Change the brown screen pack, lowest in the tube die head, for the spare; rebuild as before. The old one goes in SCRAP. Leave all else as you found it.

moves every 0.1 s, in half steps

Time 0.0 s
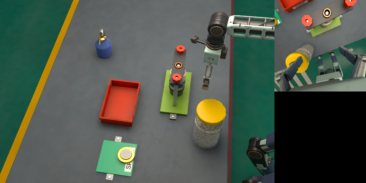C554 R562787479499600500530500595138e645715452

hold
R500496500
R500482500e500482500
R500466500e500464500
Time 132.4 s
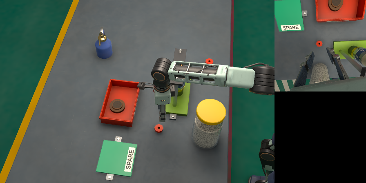C554 R512820454500600500490500599053e595735428

R483602497498456501500e476546500
R488594497498464501500
R492572499501478502500
R497546500501490502500
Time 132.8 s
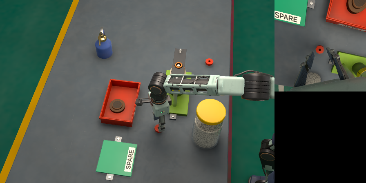C554 R509838454500600500468500595053e590744428

R500520500
hold
hold
hold
R499508498500502500500
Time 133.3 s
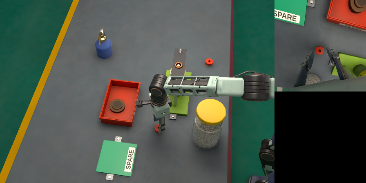C554 R509839454500600500467500594053e590745428

R499516498
R500526497500502500500
R502530499500502500500
R500526500
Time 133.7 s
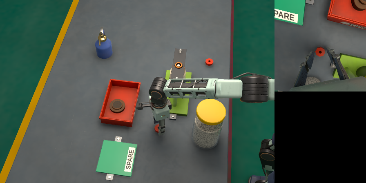C554 R509845453500600500468500595053e589747428

R498516501
hold
hold
R500500500500500500460
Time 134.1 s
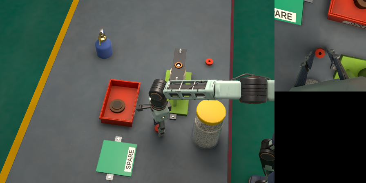C554 R509847453500600500469500595053e588748428

R500500500500500500460
R500500500500500500460
R500500500500500500460
R500500500500500500490
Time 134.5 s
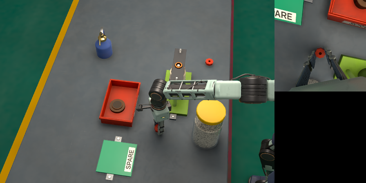C554 R509847453500600500469500595035e588748428

R500500500500500500490
R500498500500500500490
R500492500
R500486500
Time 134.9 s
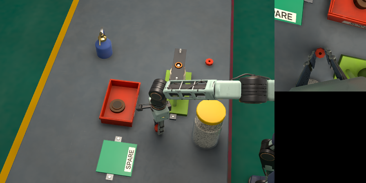C554 R509846453500600500469500595035e588748428

R502482499
R500482500
R500488500
hold
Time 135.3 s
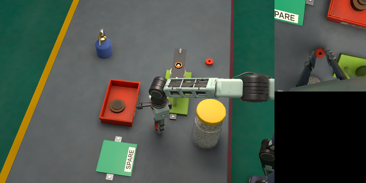C554 R509843453500600500469500595034e589746428

hold
R502486503500490500500
R509470509500476500500
R516446515500458500500e516462505
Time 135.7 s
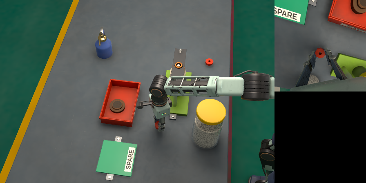C554 R510841454500600500463500593034e590743429

R521428522500442500500e523450511
R526412526499426498500e530440518
R531406529499418498500
R535402531499412498500
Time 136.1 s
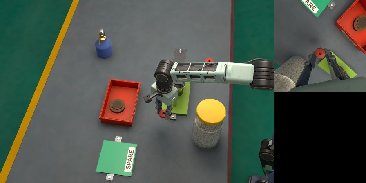C554 R516822459500600500420500561034e596731432

R538404532500408500500
R539408531500406500500
R539408531500404497500e543448528
R537408535500402497500e541454530
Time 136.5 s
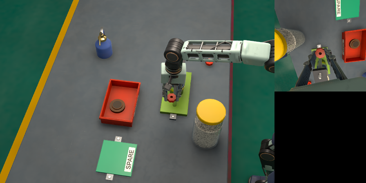C554 R524801466499600500400499495034e607717439

R537418537499402498500e539460534
R535434549499408498500e534468537
R530456552499422498500e525480534
R523482542500450500500
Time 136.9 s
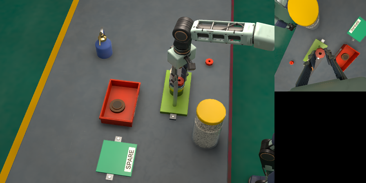C554 R532787476500600500425500434034e614709447

R521500529500476500500
R513506515
R504504505500498500500
hold
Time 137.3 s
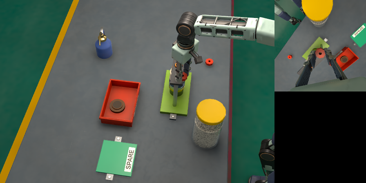C554 R535787480500600500433500426034e616708449

hold
R491500509
R482502516
R475506520
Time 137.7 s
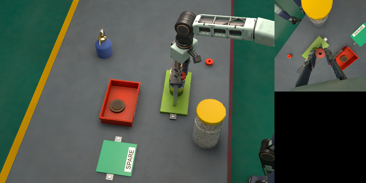C554 R534787481500600500433500426034e614709450

R477508519
R485512513
R494514505
R498516501
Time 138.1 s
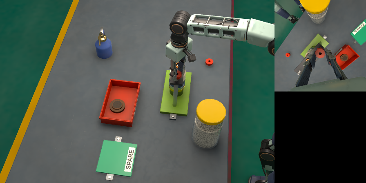C554 R530790485500600500433500426034e610713452

R500516500
R500516500
R500514500500508500500
R500508500500546500500
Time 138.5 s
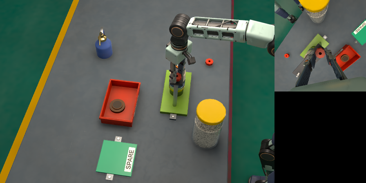C554 R530793484500600500432500426034e610713451

R500504500500588500500e492506479
R500502500502608499500
R500502500502610499500
R500502500500612500500
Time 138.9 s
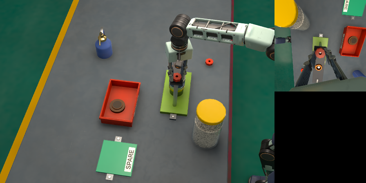C554 R530793485500600500400500491034e608714447

R500502500502612499500e490512475
R500502500502612499500
R500502500502612499500
R500502500502612499500
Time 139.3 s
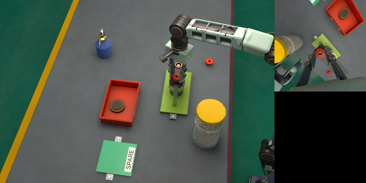C554 R530793485499600500426500567034e607716443

R500502500502612499500e485516476
R500502500500612497500
R500502500502610499500
R500502500502612499500e486520478
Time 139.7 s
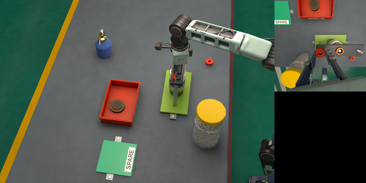C554 R529794485499600500500500600034e605719438

R500502500499612498500
R500502500500612497500
R500502500500610497500e486520481
R500502500500610500500
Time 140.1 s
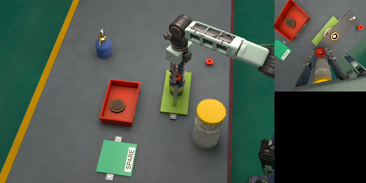C554 R530794485499600500575500567034e602723434

R500502500500610500500e486522483
R500502500500610500500
R500502500500612500500
R500502500500612500500e485522486
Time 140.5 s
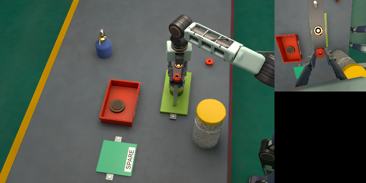C554 R530794485499600500600501490034e600727431

R500502500500610500500
R500502500500612500500
R500502500500610500500e487524489
R500502500500610500500
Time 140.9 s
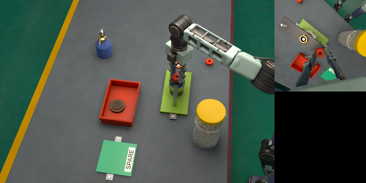C554 R530794485500600500561500421034e597731428

R500502500500612500500
R500502500500614500500e487524489
R500502500500606500500
R498502501500564500500
